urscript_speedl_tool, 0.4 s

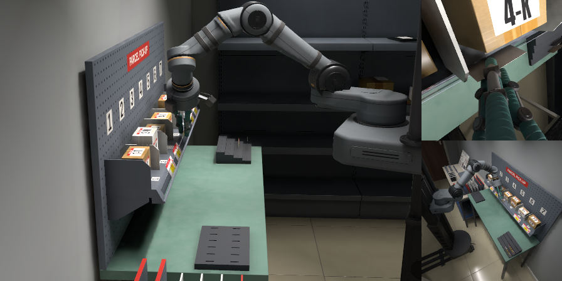R -86 484 1743, 0 84 54, -42 -49 76, 11. Camera 706, 0 29 96, 100 1 0

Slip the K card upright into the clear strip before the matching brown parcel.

speedl(in_tool([0.007, -0.001, 0.003, -0.05, 0.12, 0.09]), a=5)
rq_move(191)
